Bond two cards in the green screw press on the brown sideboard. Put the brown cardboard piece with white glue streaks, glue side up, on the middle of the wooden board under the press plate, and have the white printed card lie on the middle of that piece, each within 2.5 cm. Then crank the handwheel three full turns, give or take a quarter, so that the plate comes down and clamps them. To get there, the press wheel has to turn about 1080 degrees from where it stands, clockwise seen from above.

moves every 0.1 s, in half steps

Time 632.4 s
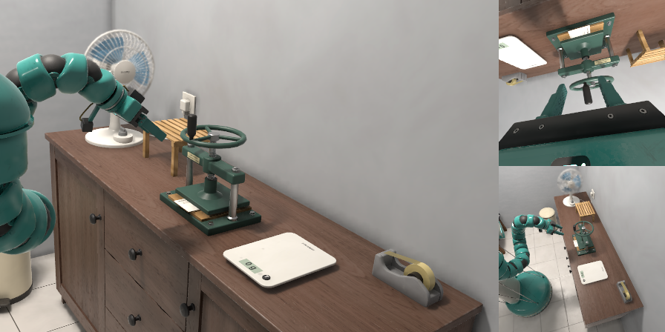C520 R452597561561566545440500580059e374592527

hold
hold
hold
hold
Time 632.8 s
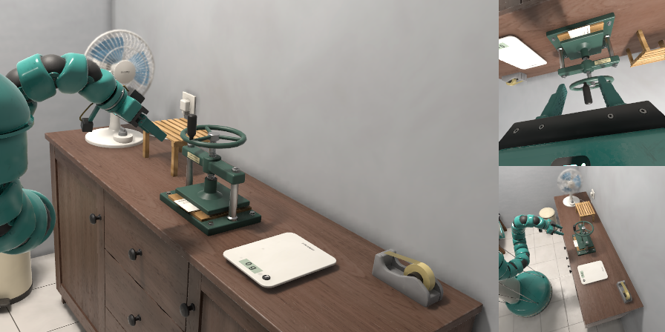C520 R452597561560566545440500580059e374592527

hold
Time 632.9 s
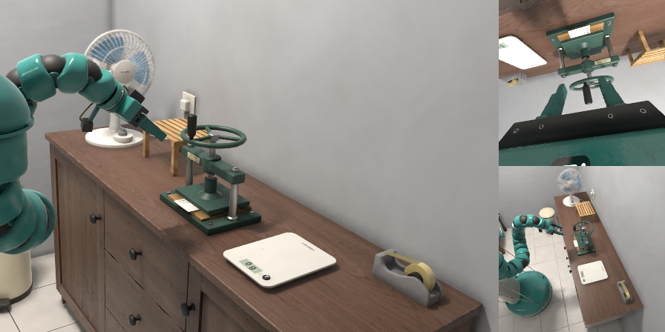C520 R452597561561566545440500580059e374592527

hold
hold
hold
hold
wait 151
done
